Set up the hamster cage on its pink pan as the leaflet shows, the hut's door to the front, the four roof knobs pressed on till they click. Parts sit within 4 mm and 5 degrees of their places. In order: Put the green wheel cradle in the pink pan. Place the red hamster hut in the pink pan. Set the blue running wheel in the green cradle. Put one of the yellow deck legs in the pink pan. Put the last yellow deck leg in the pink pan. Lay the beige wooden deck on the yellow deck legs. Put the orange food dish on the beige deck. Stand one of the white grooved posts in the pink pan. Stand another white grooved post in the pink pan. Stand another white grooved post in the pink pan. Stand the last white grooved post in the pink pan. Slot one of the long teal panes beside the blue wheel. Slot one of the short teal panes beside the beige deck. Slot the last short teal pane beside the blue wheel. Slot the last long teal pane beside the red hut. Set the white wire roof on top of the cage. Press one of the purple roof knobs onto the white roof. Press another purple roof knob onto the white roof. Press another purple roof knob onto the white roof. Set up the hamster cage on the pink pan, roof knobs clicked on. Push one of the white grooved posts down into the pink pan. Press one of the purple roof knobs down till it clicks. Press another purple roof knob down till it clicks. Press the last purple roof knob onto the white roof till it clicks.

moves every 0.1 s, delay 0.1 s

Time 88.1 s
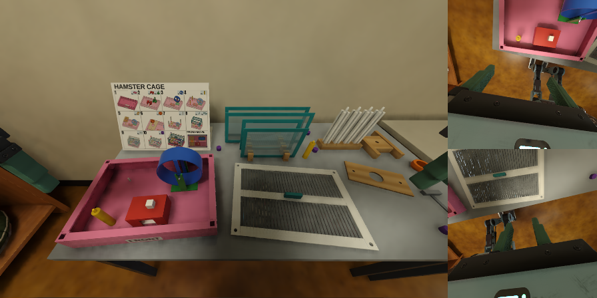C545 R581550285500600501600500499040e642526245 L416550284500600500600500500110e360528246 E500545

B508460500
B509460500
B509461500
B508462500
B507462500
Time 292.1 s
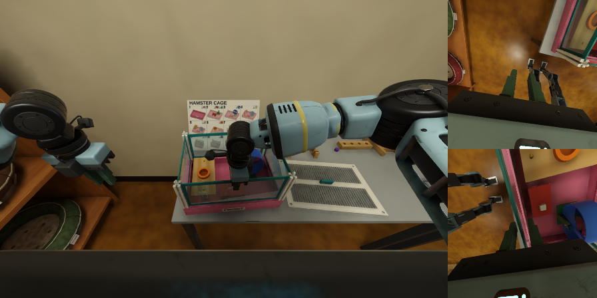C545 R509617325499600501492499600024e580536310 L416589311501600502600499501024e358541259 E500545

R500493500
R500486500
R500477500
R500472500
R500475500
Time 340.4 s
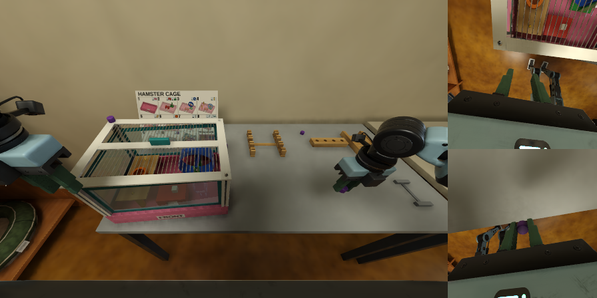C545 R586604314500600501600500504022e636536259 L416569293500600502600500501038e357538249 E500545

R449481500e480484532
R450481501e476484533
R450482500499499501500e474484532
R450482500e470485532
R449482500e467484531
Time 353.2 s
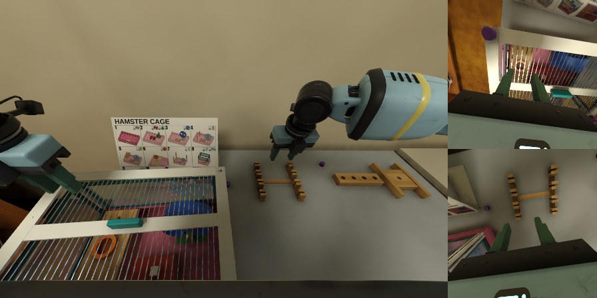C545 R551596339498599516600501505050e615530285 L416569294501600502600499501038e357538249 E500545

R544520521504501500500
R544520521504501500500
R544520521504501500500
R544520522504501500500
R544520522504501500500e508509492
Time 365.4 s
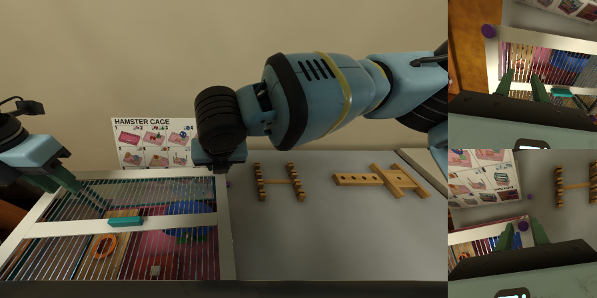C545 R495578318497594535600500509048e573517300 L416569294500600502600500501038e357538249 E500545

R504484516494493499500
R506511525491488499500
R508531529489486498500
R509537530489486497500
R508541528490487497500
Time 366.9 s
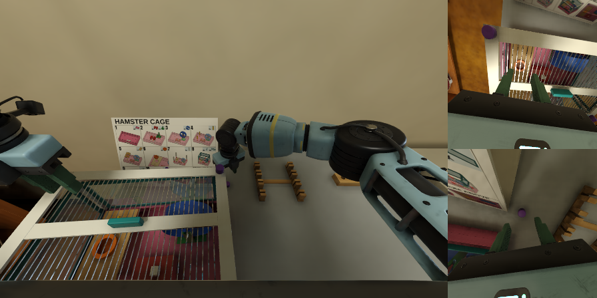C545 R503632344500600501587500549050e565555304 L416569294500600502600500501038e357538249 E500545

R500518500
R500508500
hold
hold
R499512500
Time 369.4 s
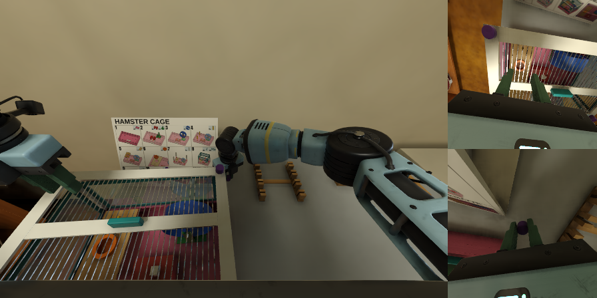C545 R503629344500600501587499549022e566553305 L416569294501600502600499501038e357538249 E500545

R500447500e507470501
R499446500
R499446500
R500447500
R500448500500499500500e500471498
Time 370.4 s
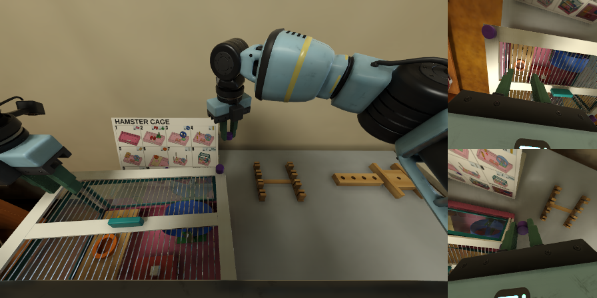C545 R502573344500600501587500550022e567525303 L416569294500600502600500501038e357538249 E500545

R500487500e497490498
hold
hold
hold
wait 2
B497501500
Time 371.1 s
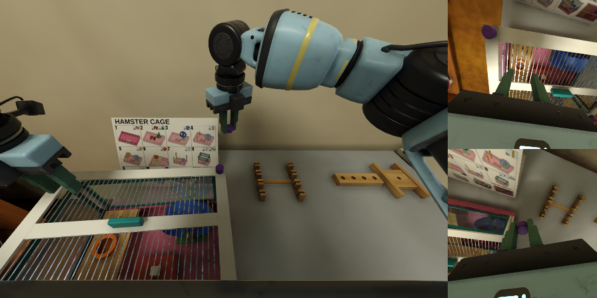C545 R502570344500600500587500550022e567522302 L416569294500600502600500501038e357538249 E500545

B488505500
B476511500
B464517499
B455521499
B448524499
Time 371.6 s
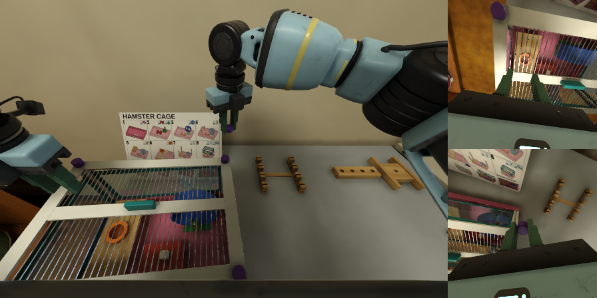C545 R502570344500600500587500550022e567522302 L416569293500600502600500501038e357538248 E500545

B445525500
B446525499
B450523499
B457520499
B466516500
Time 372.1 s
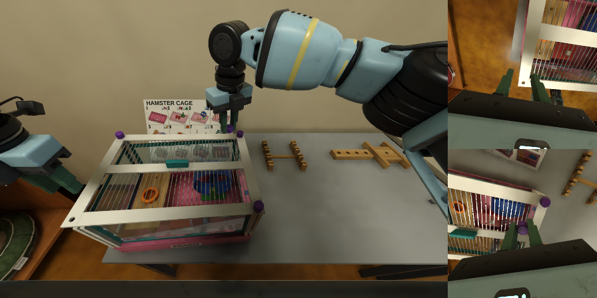C545 R502569344500600501587499550022e567522303 L416569294501600502600499501038e357538249 E500545

R501501503500500500500 B478511500
B490505500
B498503500
R502502503 B499507500
B496514500
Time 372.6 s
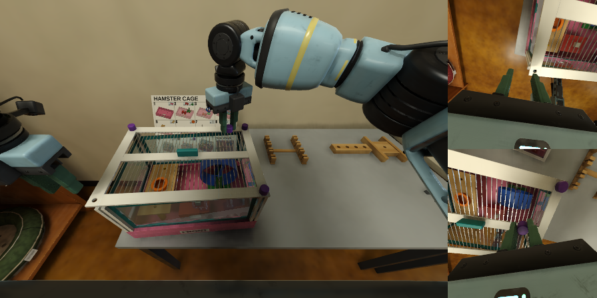C545 R502570344500600501587500550022e566522301 L416569293500600502600500501038e356538248 E500545

B493521500
B490526501
B489530501
B489533500
B489534500
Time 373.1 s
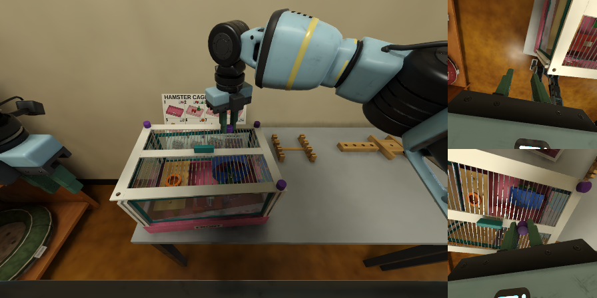C545 R502570344500600501587500550022e566522302 L416569294500600502600500501038e356538249 E500545

B489534500
B489533501
B490530501
B491526500
B493522500
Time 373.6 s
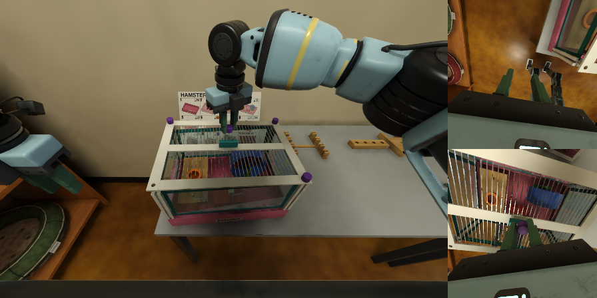C545 R502570344500600501587499550022e567522302 L416569294501600502600499501038e357538249 E500545

B495516500
B497510500
hold
hold
R500500499 B500500500
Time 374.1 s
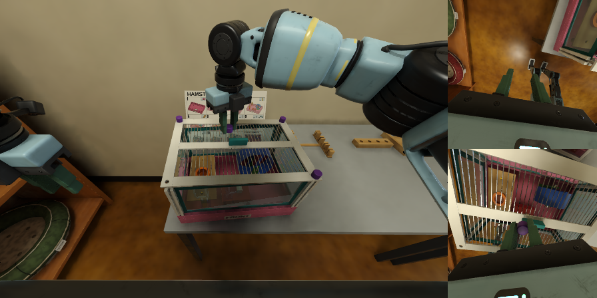C545 R502570344500600501587499550022e567522302 L416569294501600502600499501038e357538249 E500545

R493501493500502500500
R483501485500505500500
R474502476500508500500
R467503469500511500500
R463503465500512500500
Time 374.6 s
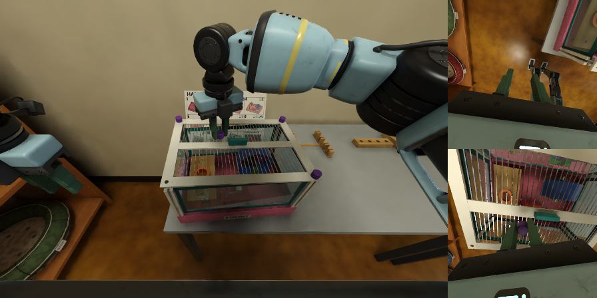C545 R491571334500600501592499539022e561521302 L416569294500600502600500501038e357538249 E500545

R461503464500512500500e475493497
R461503464499512501500e473493496
R462504464499512501500
R461503464500512501500
R463505465500512500500
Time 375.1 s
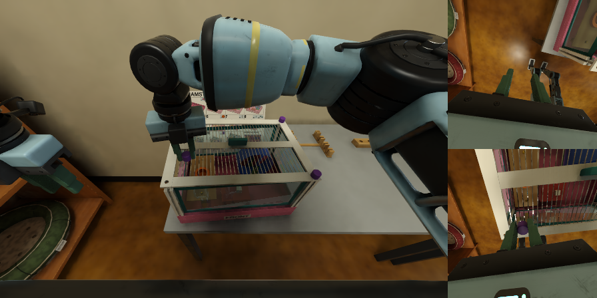C545 R470573314500600501599500517022e546519300 L416569294500600502600500501038e357538249 E500545

R472511473500509500500
R483519484500505500500
R492520493
R498515499500501501500e499504501
R500508500
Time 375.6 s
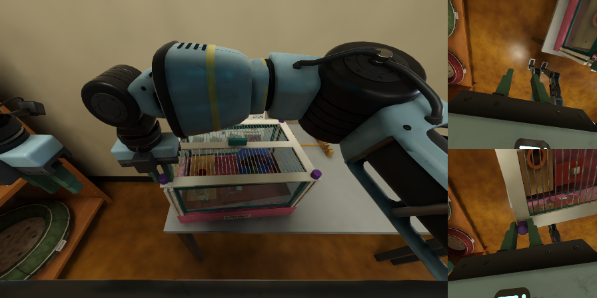C545 R461581306499600501600500508022e538522299 L416569294500600502600500501038e357538249 E500545

hold
R500500500
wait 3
R500501500
R501503501
R501504501
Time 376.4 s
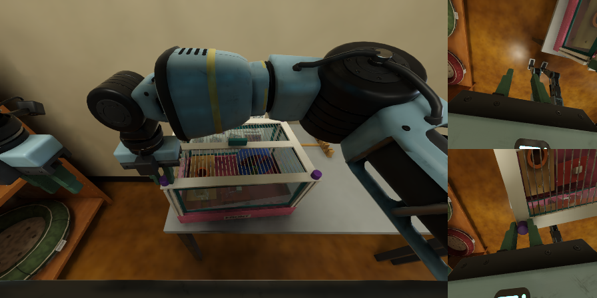C545 R461581306499600501600501507022e538522299 L416569294500600502600500501038e357538249 E500545

R500500500
hold
hold
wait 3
R501500501
R502499502
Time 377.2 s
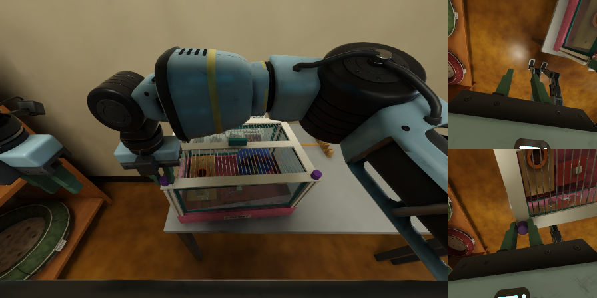C545 R461581306499600501600501507022e538522299 L416569294500600502600500501038e357538249 E500545

hold
R501502502
R501505502
R501506501
R501500500500500500500
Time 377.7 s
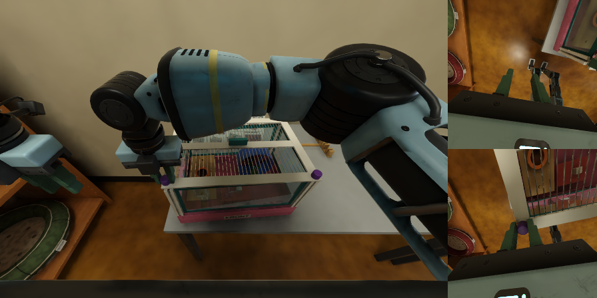C545 R461582307499600501600501508022e539522299 L416569294500600502600499501038e357538249 E500545

R501499501
hold
hold
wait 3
R502499500
R502498499
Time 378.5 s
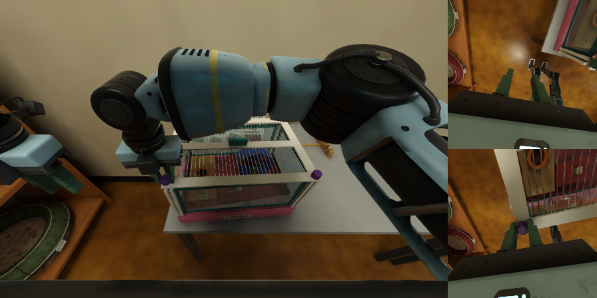C545 R462581307499600501600501508022e539522299 L416569294500600502600499501038e357538249 E500545

R502499498
R501502497500501500500
R501504498
R501505499500500500500
R500500500
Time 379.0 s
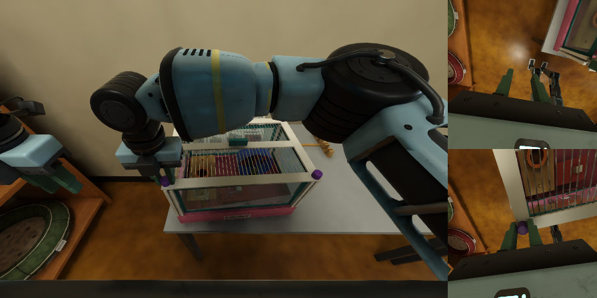C545 R462581306498600501600502507022e540522299 L416569294500600502600499501038e357538249 E500545

hold
hold
R501500499
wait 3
R500499499
R499499499
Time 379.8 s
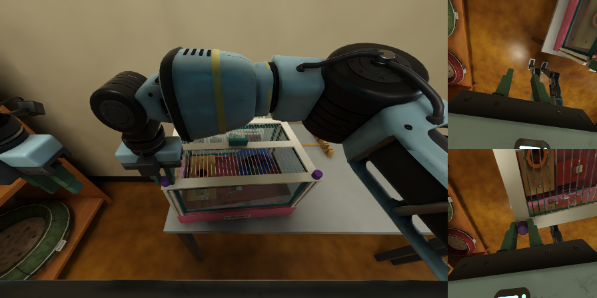C545 R462581306498600501600502507022e539522299 L416569294500600502600499501038e357538249 E500545

R498501500
R498503500
R499505500
R500500500
hold
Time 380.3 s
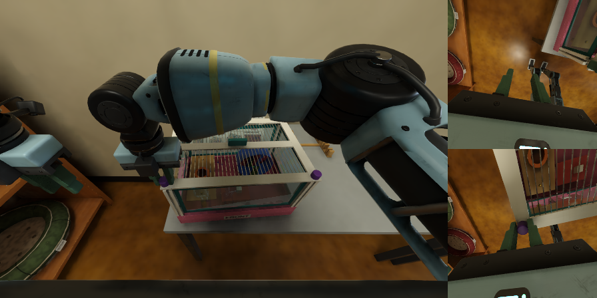C545 R461581306498600501600502507022e539522299 L416569294500600502600500501038e357538249 E500545

hold
hold
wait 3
R500499500
R500499501
R500502501
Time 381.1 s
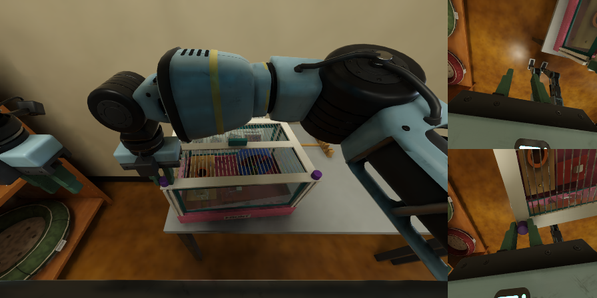C545 R461581306498600501600502507022e539522299 L416569294500600502600500501038e357538249 E500545

R501504501
R500500500
R500500500
hold
hold
hold
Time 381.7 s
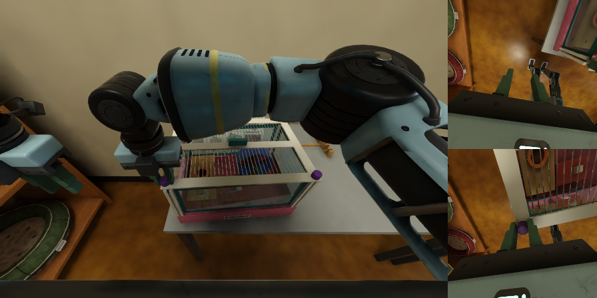C545 R461581306498600501600502507022e539522299 L416569294500600502600500501038e357538249 E500545

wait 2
R501500501501499500500
R500499502
R500499503
R499501503
R499504502
R499506501
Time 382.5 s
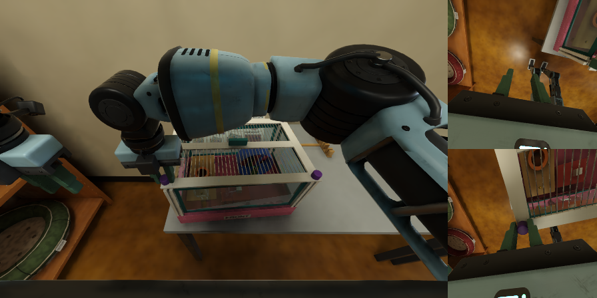C545 R461581307498600502600502508022e539523299 L416569294500600502600500501038e357538249 E500545

R500506501
R500507501
hold
R500500500
hold
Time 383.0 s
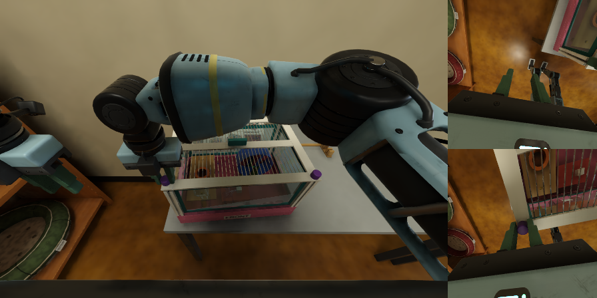C545 R461583307498600502600502508022e538524300 L416569294500600502600500501038e357538249 E500545

hold
hold
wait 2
R500503500
R500506500
R501509500
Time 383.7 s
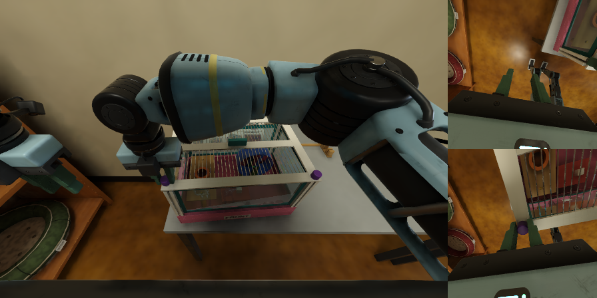C545 R461583307498600502600502508022e538524300 L416569294500600502600500501038e357538249 E500545

R501511500
R501512500
R500511500
R500508500
R501504500
R501502500
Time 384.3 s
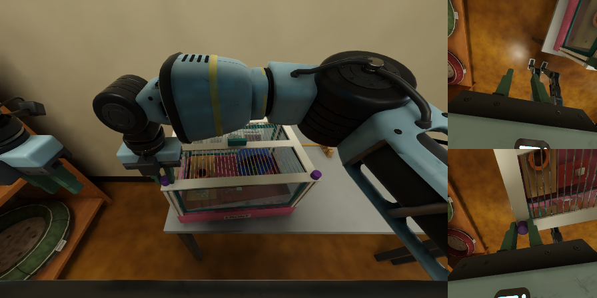C545 R461583307498600502600502508022e539524300 L416569294500600502600500501038e357538249 E500545

R501501500
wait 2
R500505500
R500509500
R500513500
R500516500
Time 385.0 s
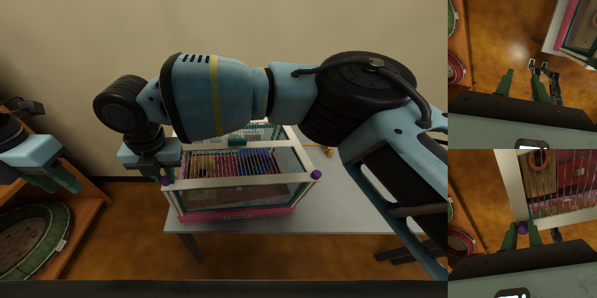C545 R461583307498600502600502508022e538524300 L416569294500600502600500501038e357538249 E500545

hold
R501515500
R501510500
R501504499
R501501499
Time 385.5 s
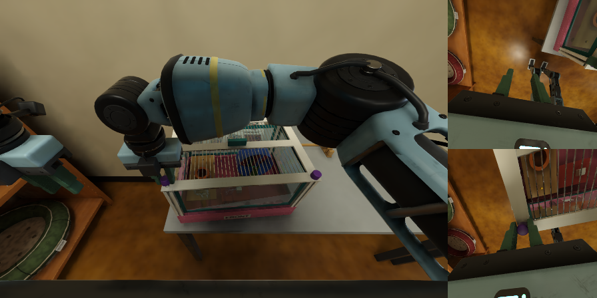C545 R461583307498600502600502508022e539524300 L416569294500600502600500501038e357538249 E500545

R501499499
hold
R500499500
hold
hold
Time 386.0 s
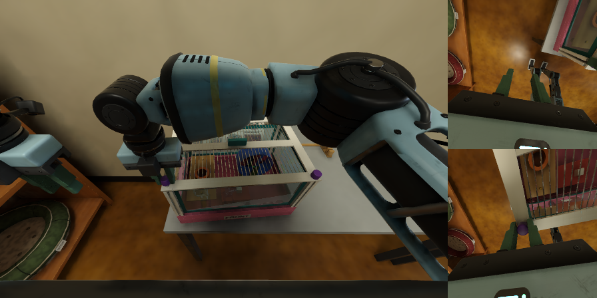C545 R461583307498600502600501508022e539524300 L416569294500600502600500501038e357538249 E500545

hold
R500506500
R500511500
R500514500e500502500
R501518500e500505501
R501518500
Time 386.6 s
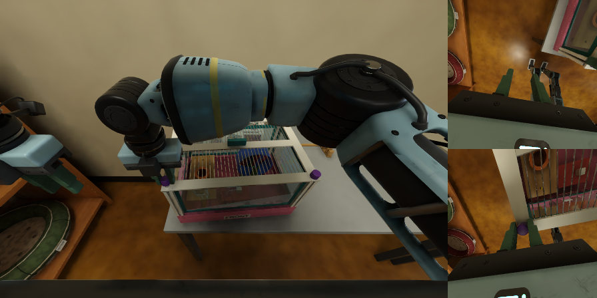C545 R461584308498600502600502508022e538525300 L416569294500600502600500501038e357538249 E500545

R501515499
R501505498
R501498498
R501495499
R500493499
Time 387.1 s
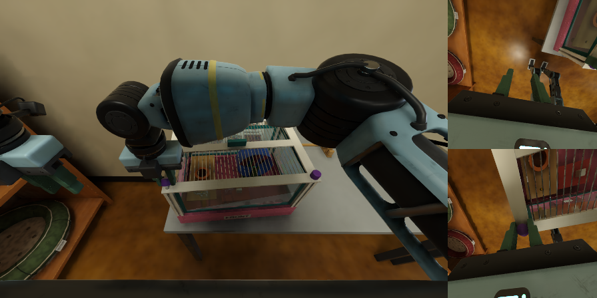C545 R461585307498600502600502508022e539524299 L416569294500600502600500501038e357538248 E500545

hold
hold
hold
hold
hold
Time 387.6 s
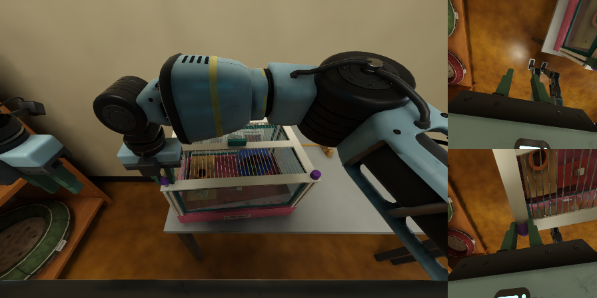C545 R461583307498600502600502508022e538524300 L416569294500600502600500501038e357538249 E500545

R501494500
R501486500
R501475500
R506469499
R523475498e523484501
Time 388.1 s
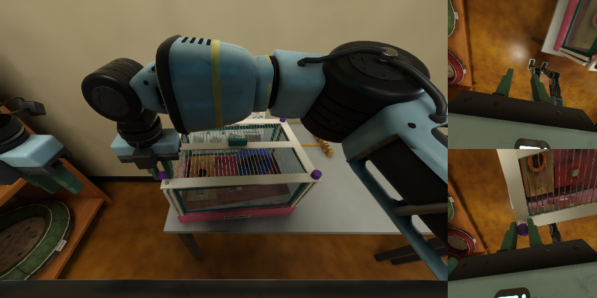C545 R462573307498600502600502508022e540520299 L416569294501600502600499501038e357538249 E500545

R541486496500501500500e540487504
R551494495e549490504
R553499495499501499500
R553500495
R553500494500501499500
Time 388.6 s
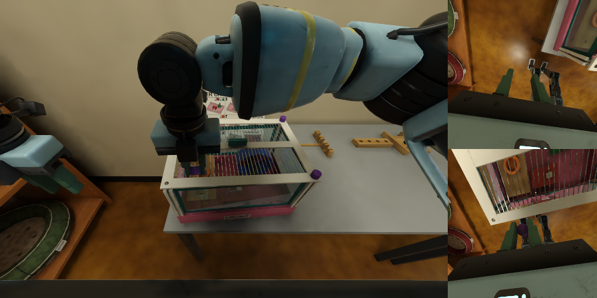C545 R488569305498600502600502506022e566515300 L416569294501600502600499501038e357538249 E500545

R553500494500502499500
R554500495e551501489
R553500495e551501485
R553500494499501500500
R553500494
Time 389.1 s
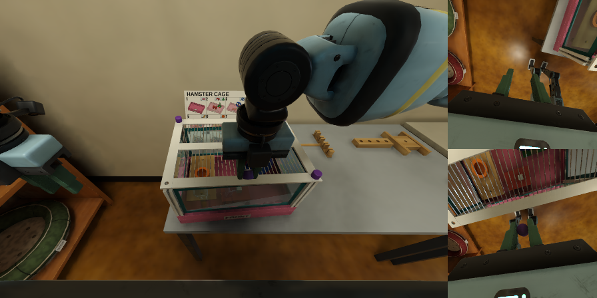C545 R517569301498600502600502504022e595516293 L416569294501600502600499501038e357538248 E500545

R553501495500501499500
R552501495500501499500
R552500494500502499500e545508467
R553500494
R553499495
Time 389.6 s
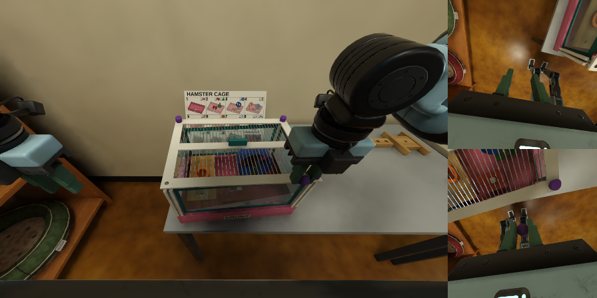C545 R546569298499600503600501502022e621522277 L416569294501600502600499501038e357538249 E500545

R552500495499501499500
R552500495
R551500495500501500500
R548500495
R538500496500501499500
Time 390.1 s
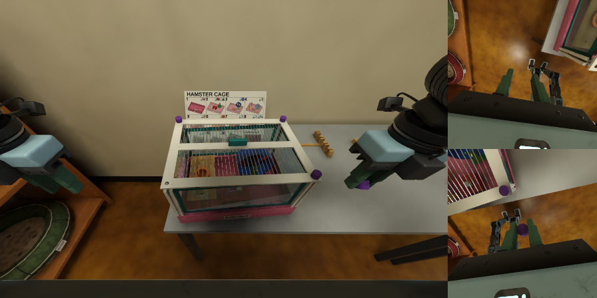C545 R574569295498600502600502500022e638532253 L416569294501600502600499501038e357538249 E500545

R526500498
R512500500
R503500500
hold
hold
L500494500498497500510
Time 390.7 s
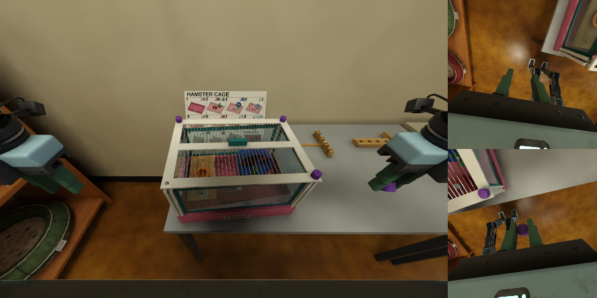C545 R581569295500600502600500500022e640534248 L416569294500600502600500501038e357538249 E500545

L500488500496494500500
L501484503493490500500
L503484507491486499500
L504490512491484498500
L505498516490484498500
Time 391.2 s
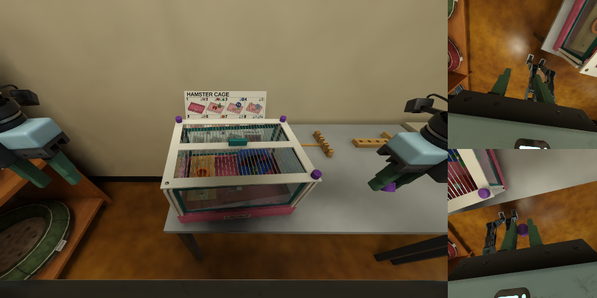C545 R581569295500600502600500500022e640534248 L417562296503600491598499519048e360536256 E500545

L507508521490484498500
L509514525491485497500
L509517527491485496500
L509517527491484495500
L510518527492484495500
